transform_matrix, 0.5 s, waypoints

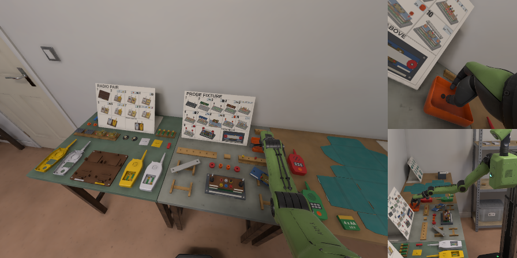R 715 -389 46, 30 -16 -94, 90 -28 34, 8, tips 15 30 124, 15 63 126, 7 43 68, -10 41 63. Base. Camera 133 2 699, 73 2 -69, 2 -100 0
matrix: 0.318 0.899 0.300 0.715 0.946 -0.280 -0.164 -0.389 -0.063 0.336 -0.940 0.046; gripper: 0.008; thumb: 0.015 0.030 0.124; index: 0.015 0.063 0.126; middle: 0.007 0.043 0.068; ring: -0.010 0.041 0.063
base: 0.000 0.000 0.000

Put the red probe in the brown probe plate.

matrix: 0.277 0.943 0.184 0.674 0.950 -0.240 -0.201 -0.366 -0.145 0.231 -0.962 0.078; gripper: 0.009; index: 0.015 0.063 0.125; middle: 0.007 0.042 0.072; ring: -0.010 0.041 0.066
